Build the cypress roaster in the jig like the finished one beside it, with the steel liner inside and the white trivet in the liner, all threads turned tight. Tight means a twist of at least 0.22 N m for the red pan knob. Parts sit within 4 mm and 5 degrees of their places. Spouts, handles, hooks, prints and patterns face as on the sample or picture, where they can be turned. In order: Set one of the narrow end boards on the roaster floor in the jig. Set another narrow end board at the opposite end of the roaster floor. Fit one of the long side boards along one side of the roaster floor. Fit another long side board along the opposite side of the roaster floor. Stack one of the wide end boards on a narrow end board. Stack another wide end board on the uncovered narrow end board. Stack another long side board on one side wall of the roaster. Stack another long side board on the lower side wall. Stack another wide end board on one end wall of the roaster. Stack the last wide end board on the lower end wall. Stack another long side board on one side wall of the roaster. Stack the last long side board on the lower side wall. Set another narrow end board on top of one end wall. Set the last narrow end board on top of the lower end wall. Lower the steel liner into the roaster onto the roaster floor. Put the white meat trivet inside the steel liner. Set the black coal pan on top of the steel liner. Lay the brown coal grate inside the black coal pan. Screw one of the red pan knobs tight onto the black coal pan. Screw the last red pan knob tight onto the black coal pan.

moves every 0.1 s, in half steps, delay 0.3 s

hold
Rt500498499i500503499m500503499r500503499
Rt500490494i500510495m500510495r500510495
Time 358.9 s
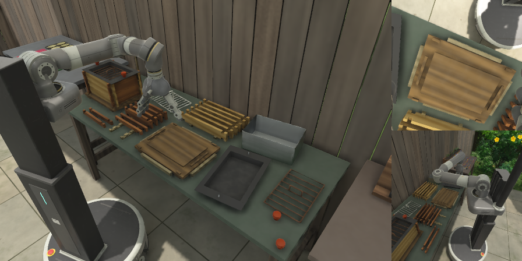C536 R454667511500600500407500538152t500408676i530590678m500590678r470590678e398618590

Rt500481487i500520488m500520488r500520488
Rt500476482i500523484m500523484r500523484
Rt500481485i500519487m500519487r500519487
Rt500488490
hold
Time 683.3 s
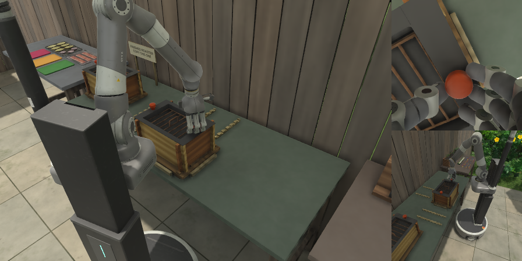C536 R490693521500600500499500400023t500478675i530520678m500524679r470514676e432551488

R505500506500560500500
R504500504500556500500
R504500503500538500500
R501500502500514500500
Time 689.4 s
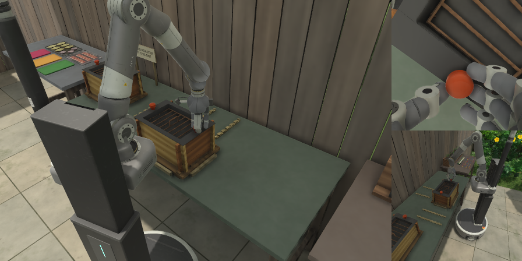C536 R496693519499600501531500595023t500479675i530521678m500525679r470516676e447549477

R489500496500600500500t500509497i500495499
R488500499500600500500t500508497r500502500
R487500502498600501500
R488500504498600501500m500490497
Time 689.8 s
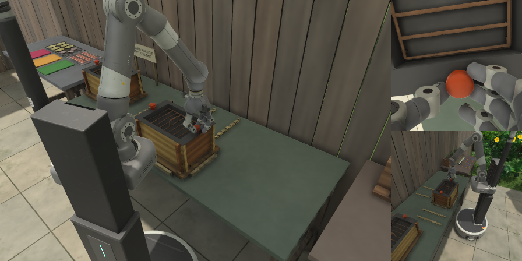C536 R493693517500600501594500535023t500479675i530521678m500525679r470515676e443549478

R489500505500600500500t500508497
R490500507500600500500
R494500510500602500500
R495500512500604500500e475508526
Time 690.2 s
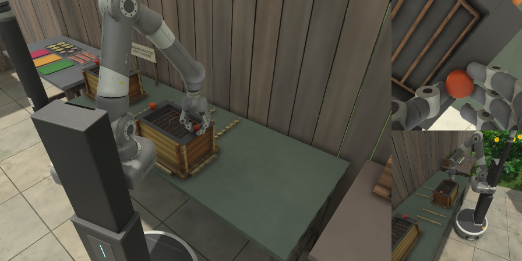C536 R491693518500600500595500469023t500479675i530521678m500525679r470516676e439549480

R497500513500606500500
R499500512500608500500
R502500513500610500500
R505500513500614500500
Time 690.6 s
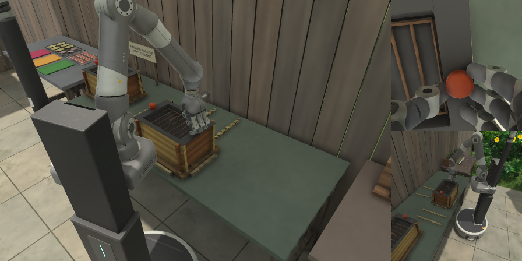C536 R490693520501600500536500407023t500479675i530521678m500525679r470517676e434550486

R506500513500604500500
R506500508502582499500
R505500506502554499500
R502500504500524500500
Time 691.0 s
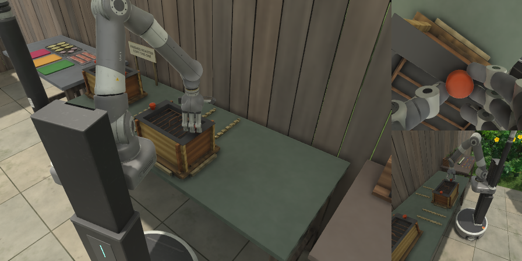C536 R491693523500600499455499411023t500479675i530521678m500525679r470517676e428554493

R501500502
hold
hold
R500500500t500505498i500498499m500494498
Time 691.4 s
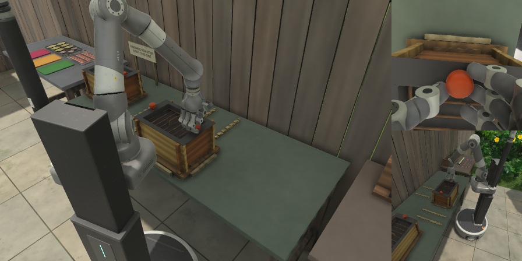C536 R491693523500600499434500425023t500479675i530521678m500525679r470517676e426555496

Rt500501500i500499500m500499500
R501500497500498500500t500499500i500501500m500501500r500501500
R501500497500494500500t500497500i500503500m500503500r500503500
R500502496500474500500t500496500i500504500m500504500r500505500
R497502495500448500500t500492500i500507500m500507500r500509501
R496500491500420500500t500492500m500505499r500509501
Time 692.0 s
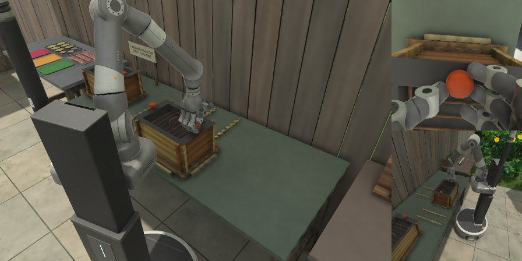C536 R491693523500600499435500424026t500477676i530522678m500526679r470517676e427555496

R495500489500398500500m500500499r500507501
R496498488500390500500r500504501
R500498491500388500500t500499500
R502500490501392502500m500498500
